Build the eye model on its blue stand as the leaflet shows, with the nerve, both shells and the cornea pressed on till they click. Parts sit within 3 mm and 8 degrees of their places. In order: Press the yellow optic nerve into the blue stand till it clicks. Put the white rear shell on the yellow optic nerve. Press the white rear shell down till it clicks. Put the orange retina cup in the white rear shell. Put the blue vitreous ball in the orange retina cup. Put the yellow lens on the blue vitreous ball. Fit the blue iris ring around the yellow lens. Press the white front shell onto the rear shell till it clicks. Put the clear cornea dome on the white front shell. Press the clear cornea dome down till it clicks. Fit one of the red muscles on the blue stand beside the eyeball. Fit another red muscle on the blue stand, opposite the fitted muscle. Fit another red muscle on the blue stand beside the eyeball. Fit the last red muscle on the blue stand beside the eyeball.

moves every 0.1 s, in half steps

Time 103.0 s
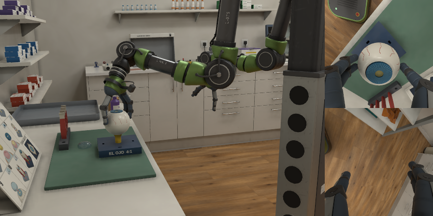C513 R554595692470591530436458564126t500425646i512574647m488574647e621534626 L457576544500600500440500420092t500556645i512447646m488446646e549536535

Lt500505500i500494500m500495500
hold
Lt500501501i500499500
Lt500500501
L503494499
L503470499
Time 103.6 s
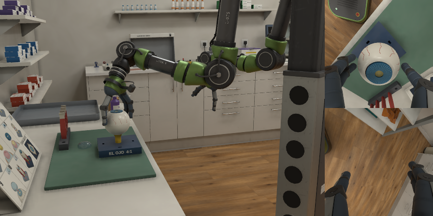C513 R554595692470591530436458564126t500425646i512574647m488574647e620534626 L457576544500600500439500420102t500560646i512441647m488441646e549536535

L502444496502498501500
L504418482501494503500
L510410463500488504500t500497500i500504500m500505500
L517434433501476507500t500489500i500512500m500513500
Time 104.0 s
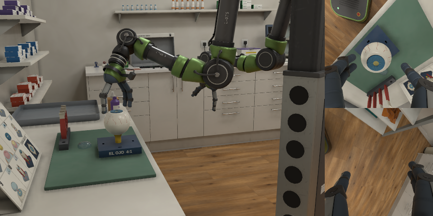C513 R554595692470591530436458564126t500425646i512574647m488574647e620534626 L457563541498600500443499418099t500559646i512443647m488444646e548536535

L522466411501468512500t500489500i500512500
L523496403501462513500t500489500i500512500m500512500
L522508407500460515500t500489500i500505500m500505500
L520514415500458515500t500496500i500505500m500505500
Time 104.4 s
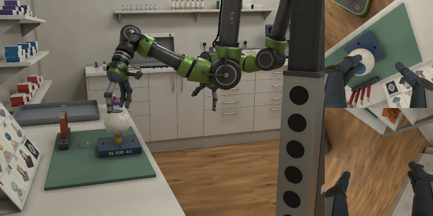C513 R554595692470591530436458564126t500425646i512574647m488574647e621534626 L460561527491600500460497409074t500547646i512455647m488456646e553537534

L518514420500458515500t500496500i500505500m500504500
L516512424502458516500i500503500m500503500
L518510425502458516500t500493499i500506500m500506500
L519508423502458514500t500498500i500502500m500502500
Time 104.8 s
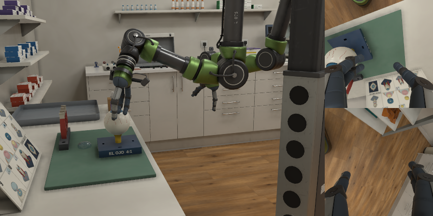C513 R554595692470591530436458564126t500425646i512574647m488574647e620534626 L463564514482598498484495401066t500542646i512459647m488460646e557537533

L520506421501460513500t500493499i500506500m500505500
L519504417500460515500t500502500i500499500m500498500
L520504410500460515500
L522500400500460515500
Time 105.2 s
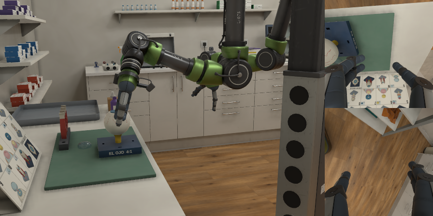C513 R554595692470591530436458564126t500425646i512574647m488574647e620534626 L465565500475597494508496400062t500540645i512461647m488461646e560537534

L522498396501464513500
L521496402500474509500
L519496417500484504500
L513496447
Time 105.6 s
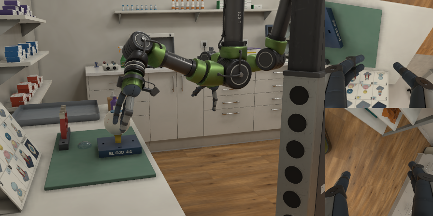C513 R554595692470591530436458564126t500425646i512574647m488574647e620534626 L469565482470595490526498403065t500542645i512460647m488460646e559537534

L508498473
hold
hold
hold
hold
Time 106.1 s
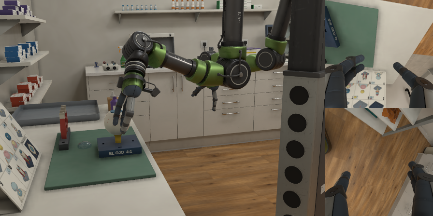C513 R554595692470591530436458564126t500425646i512574647m488574647e620534626 L469564480470595489526497404065t500542645i512460647m488460646e558537534

B505499500
B513497499
B523495499
B531494498
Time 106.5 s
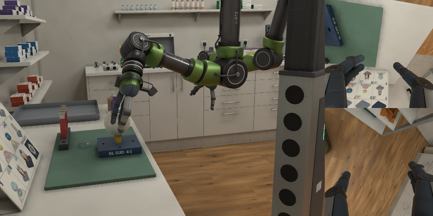C513 R551595697470591530436457564126t500425646i512574647m488574647e618534630 L466564485470595490526498403065t500542645i512460647m488460646e555537538

B539492498
B546491497
B552489497
B556489497
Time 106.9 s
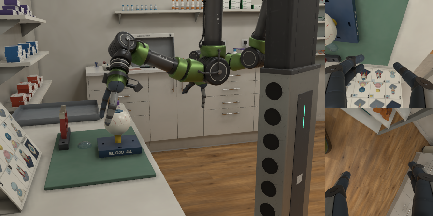C513 R541595716471591530437458565126t500425646i512574647m488574647e608534646 L453564504470595490525497403065t500542645i512460647m488460646e544537554

B558488497
B559488497
B559488496
B557488496
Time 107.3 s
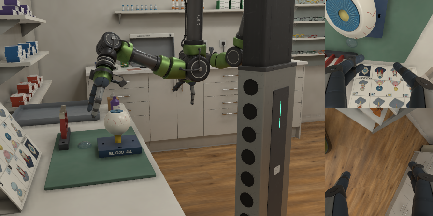C513 R528595738471591530437458566126t500425646i512574647m488574647e594534668 L438564528470595490524497403065t500542645i512460647m488460646e530537577

B553489497
B548490498
B542491498
B535492498
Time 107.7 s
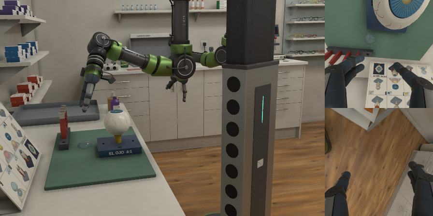C513 R518596756471591530438458566126t500425646i512574647m488574647e584534686 L427564546470595490524497403065t500542645i512460647m488460646e519537595

B527494498
B519497499
B509499499
hold
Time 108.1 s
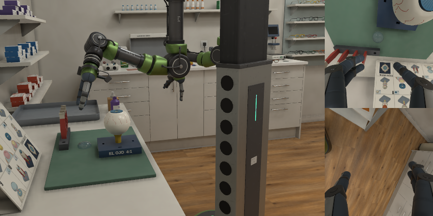C513 R515596762471591530438458566126t500425646i512574647m488574647e579534693 L423564553470595490523497403065t500542645i512460647m488460646e514537603

hold
hold
hold
hold
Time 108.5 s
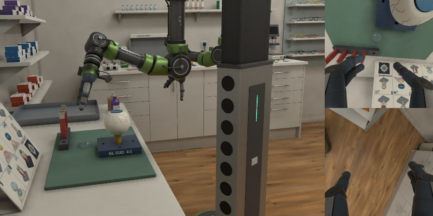C513 R515595761471591531438458566126t500425646i512574647m488574647e579534693 L424564551470595490523497403065t500542645i512460647m488460646e514537603

hold
hold
hold
hold
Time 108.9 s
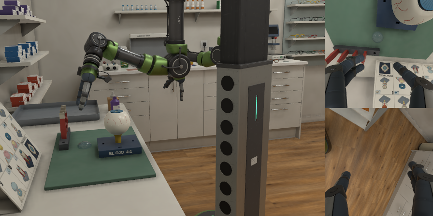C513 R515595762471591531438458566126t500425646i512574647m488574647e579534693 L423564552470595490523497403065t500542645i512460647m488460646e514537603

R503498499 L502526501502500496500
L498554504505500489500
L496580505508500477500
L495590502511500470500
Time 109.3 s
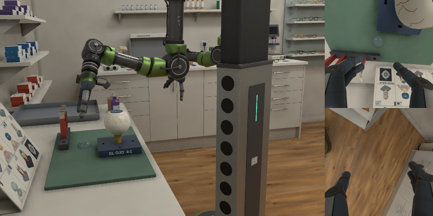C513 R515595762471591531438458566126t500425646i512574647m488574647e579534693 L423574553478597493523498403065t500542645i512460647m488460646e512537602

L496594500512502464500
L498594499512502464500
L501588498510502472500
L503574499506500481500
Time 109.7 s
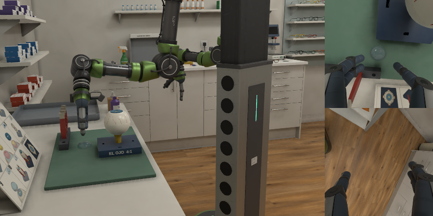C513 R515595762471591531438458566126t500425646i512574647m488574647e579534693 L423590553497600500522500402065t500542645i512460647m488460646e503536599

L503548499
L502522501
hold
hold
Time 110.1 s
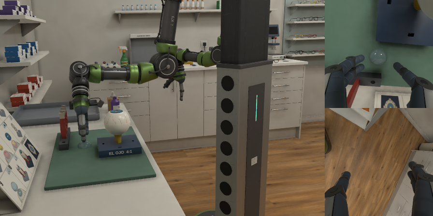C513 R515595762471591531438458566126t500425646i512574647m488574647e579534693 L423594553500600500522500402065t500542645i512460647m488460646e501536598

hold
hold
L503512499
L502526501
L502536501502500501500
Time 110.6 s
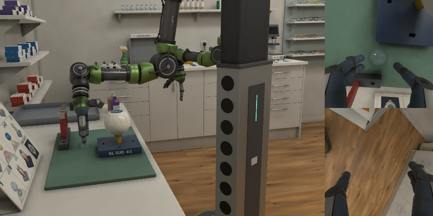C513 R515595762471591531438458566126t500425646i512574647m488574647e579534693 L423596553500600500522500403065t500542645i512460647m488460646e501536598

L500536500
L502530501
L502524501
L503516499
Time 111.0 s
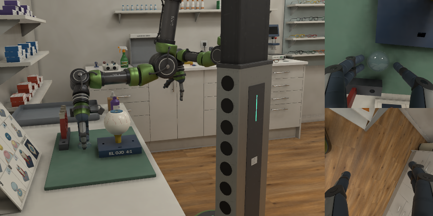C513 R515595762471591531438458566126t500425646i512574647m488574647e579534693 L423602553500600501522501402065t500542645i512460647m488460646e500536598

L503510499
hold
hold
hold
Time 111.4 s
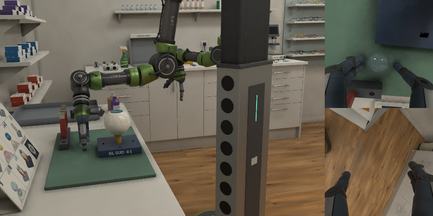C513 R515595762471591531438458566126t500425646i512574647m488574647e579534693 L423603553500600501522501402065t500541645i512460647m488460646e500536598

hold
L503500499t500496500i500504500m500504500
Lt500495500i500505500m500505500
hold
L502500501t500495500i500505500m500505500
Lt500495500i500505500m500505500
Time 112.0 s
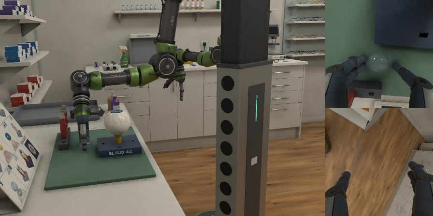C513 R515595762471591531438458566126t500425646i512574647m488574647e579534693 L423603553500600501522501402057t500539645i512464647m488464646e500536598

Lt500495500i500505500m500505500
Lt500495500i500505500m500505500
Lt500495500i500505500m500505500
Lt500495500i500505500m500505500
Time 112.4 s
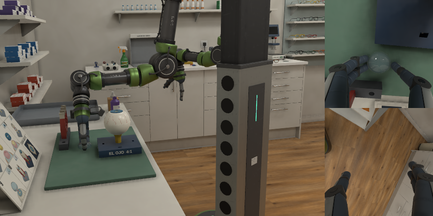C513 R515595762471591531438458566126t500425646i512574647m488574647e579534693 L423603553500600501522501402049t500536645i512469647m488470647e500536598

Lt500499500i500505500m500501500
Lt500497500i500502500m500502500
Lt500493499i500504499m500504499
Lt500492499
Lt500491499i500504499m500505499
Li500504499
Li500505499
L502500501
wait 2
L503472499
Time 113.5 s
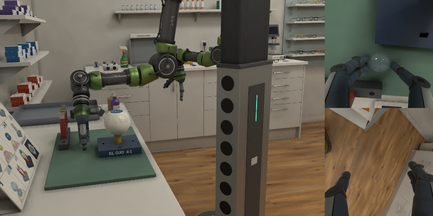C513 R515595762471591531438458566126t500425646i512574647m488574647e579534693 L423603553500600501522501402047t500535646i512471647m488471647e500536598

L505442498
L512406497
L524388495
L539380491
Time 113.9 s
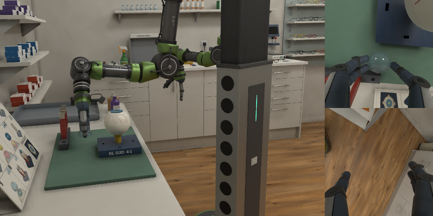C513 R515595762471591531438458566126t500425646i512574647m488574647e579534693 L425588553499600501522501402046t500534646i512471647m488471647e502536599

L550380487
L564386484
L574394480
L586404479
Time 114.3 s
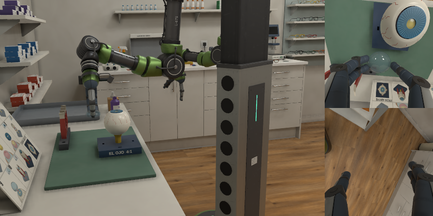C513 R515595762471591531438458566126t500425646i512574647m488574647e579534693 L435569550499600501522501402046t500534646i512471647m488471647e507536600

L596414477
L604436474
L604462474
L581502481
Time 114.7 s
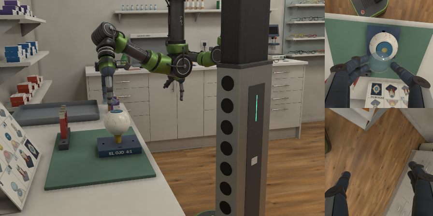C513 R515595762471591531438458566126t500425646i512574647m488574647e579534693 L452559546499600501522501402046t500534646i512471647m488471647e515537604

L551532488
L522536494
L508522497
L503508499
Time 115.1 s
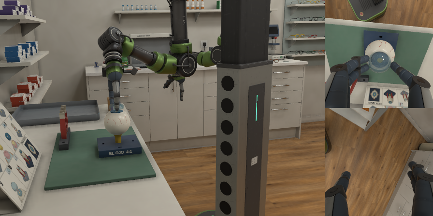C513 R515595762471591531438458566126t500425646i512574647m488574647e579534693 L456564545499600501522501402046t500534646i512471647m488471647e520536607

hold
hold
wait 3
L501498498498500499500
L501500498
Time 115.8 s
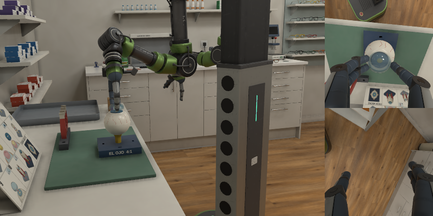C513 R515595762471591531438458566126t500425646i512574647m488574647e579534693 L456564545500600501522501402046t500534646i512471647m488471647e520536607

L501504498
L503508499
L503510499
L503510499
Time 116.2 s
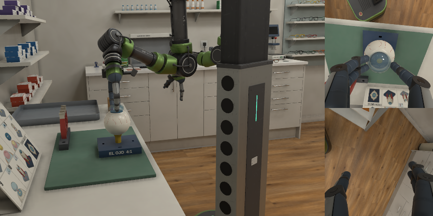C513 R515595762471591531438458566126t500425646i512574647m488574647e579534693 L456565545500600500522500402046t500534646i512471647m488471647e520536608

L503508499
L503508499
L503508499
L503508499
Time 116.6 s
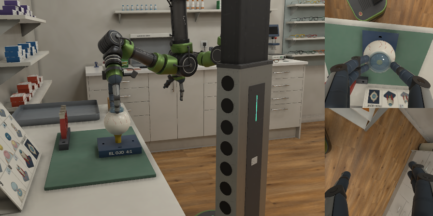C513 R515595762471591531438458566126t500425646i512574647m488574647e579534693 L456566545500600500522500402046t500534646i512471647m488471647e521536608

hold
L503498499
hold
hold
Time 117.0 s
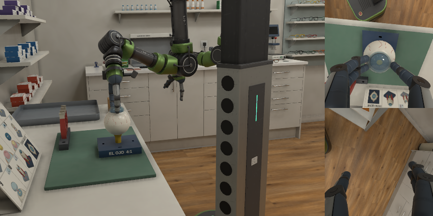C513 R515595762471591531438458566126t500425646i512574647m488574647e579534693 L456566545500600500522500402046t500534646i512471647m488471647e521536608

L501500498
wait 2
Lt500495499i500504499m500504499
Lt500499500i500501500m500501500
Lt500501500i500499500m500499500
Lt500502500i500498500m500498500
Lt500503500i500496500m500496500
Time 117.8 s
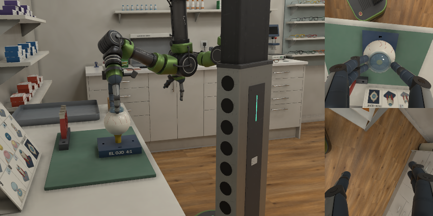C513 R515595762471591531438458566126t500425646i512574647m488574647e579534693 L456566545500600500522500402049t500536646i512469647m488469647e521536608

Lt500505500i500494500m500494500
Lt500504500i500494500m500494500
Lt500501500
L503496499
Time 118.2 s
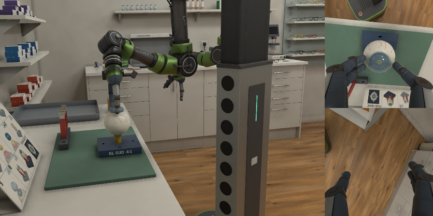C513 R515595762471591531438458566126t500425646i512574647m488574647e579534693 L456566545500600500522500402059t500540646i512463647m488464647e521536608

L503486497
L502478495t500495500i500505500m500505500
L502480495t500488500i500511500m500511500
Lt500497500i500503500m500503500
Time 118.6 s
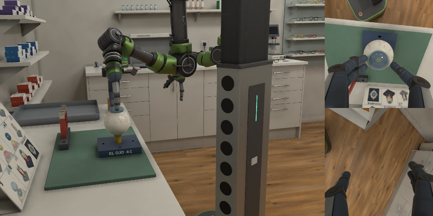C513 R515595762471591531438458566126t500425646i512574647m488574647e579534693 L456564544500600500522500402051t500535646i512467647m488467647e520536607

Lt500497500i500503500m500503500
L503498499t500498500i500501500m500501500
Lt500494499i500505499m500505499
Lt500496500i500504500m500504500
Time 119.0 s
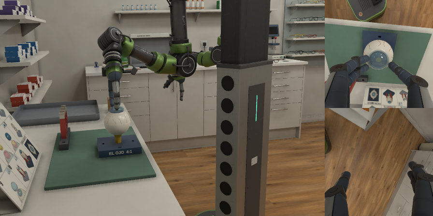C513 R515595762471591531438458566126t500425646i512574647m488574647e579534693 L456563544500600500522500402043t500530646i512470647m488470647e520536607

Lt500497499
Lt500494498i500504499m500504499
Lt500498500i500502500m500502500
Lt500501501i500501500m500501500
Lm500499500
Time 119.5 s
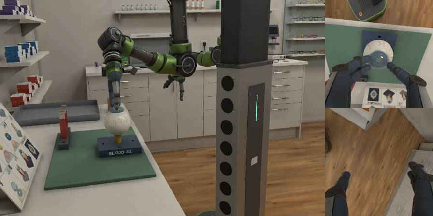C513 R515595762471591531438458566126t500425646i512574647m488574647e579534693 L456563544500600500522500402036t500527645i512474646m488474646e520536607

Li500499500m500499500
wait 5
L501500498
hold
hold
L503500499
hold
hold
L503504499
L503510499
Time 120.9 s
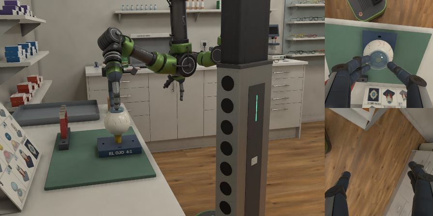C513 R515595762471591531438458566126t500425646i512574647m488574647e579534693 L456563544500600500522500402037t500528646i512473646m488474646e520536607

L503514499
L503514499
L503518499
L503522499m500500501
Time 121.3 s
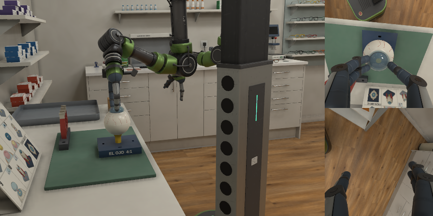C513 R515595762471591531438458566126t500425646i512574647m488574647e579534693 L456565544499600500522500402038t500528646i512473646m488473646e520536607

L501526498
L502528496t500498500m500499501
Lt500495499i500503500m500503500
Lt500493499i500505500m500504500
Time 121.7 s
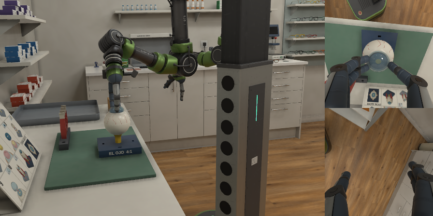C513 R516596762471591530438458566126t500425646i512574647m488574647e579534693 L457565544499600500522500402039t500528645i512472646m488471646e520536608

Li500505500
hold
hold
L503530499
L503536499
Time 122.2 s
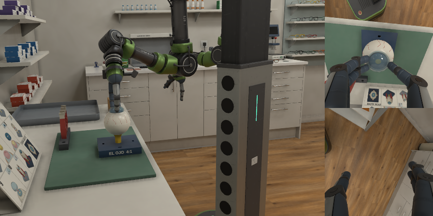C513 R516596762471591530438458566126t500425646i512574647m488574647e579534693 L457565544499600500522500402039t500528645i512472646m488471646e520536608

L503540499
L501542498
L501542498
hold
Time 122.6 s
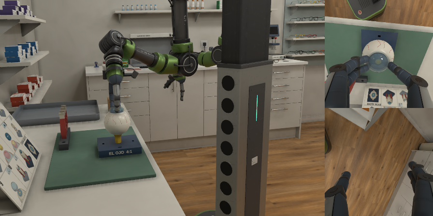C513 R516596762471591530438458566126t500425646i512574647m488574647e579534693 L457566544498600499522500402040t500528645i512471645m488471646e520536608

hold
L503518499
L503500499t500496499i500504500m500504500
L501496498t500499500i500501500m500501500
Lt500501500i500499500m500499500
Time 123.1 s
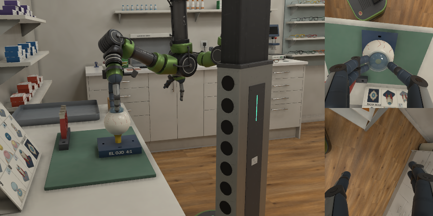C513 R515596762471591531438458566126t500425646i512574647m488574647e579534693 L456565544499600500522500403040t500528645i512471646m488471646e520536607

Lt500503500i500498500m500497500
Lt500504500i500497500m500496500
Lt500505500i500495500m500495500
L503500499t500507500i500492500m500494500
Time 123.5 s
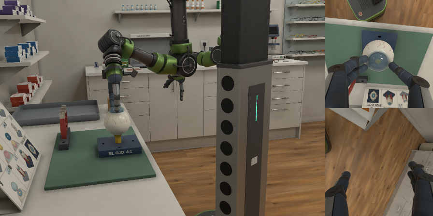C513 R515595762471591531438458566126t500425646i512574647m488574647e579534693 L457565544500600500522500402047t500532645i512468646m488467646e520536607

Lt500506501i500495501
Lt500505501
Lm500499501
hold
L502506501
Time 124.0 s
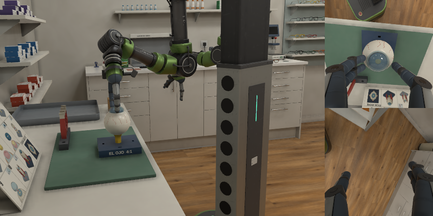C513 R515595762471591531438458566126t500425646i512574647m488574647e579534693 L456565544500600500522500402058t500538646i512463646m488463647e520536608

L502512501t500496500i500504500m500504500
L503512499t500495500i500505500m500505500
Lt500495500i500505500m500505500
Lt500495500i500505500m500505500
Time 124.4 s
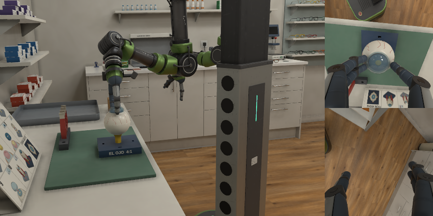C513 R515595762471591531438458566126t500425646i512574647m488574647e579534693 L457567544500600500522500402051t500535646i512466647m488466647e521536608

Lt500495500i500501500m500501500
Lt500498500i500501500m500502500
Lt500493498i500505499m500506499
Lt500489497i500510498m500510498
Lt500487497i500511498m500512498
L500498500t500487497i500512498m500513498
L501494498
L501494498
Lm500512497
hold
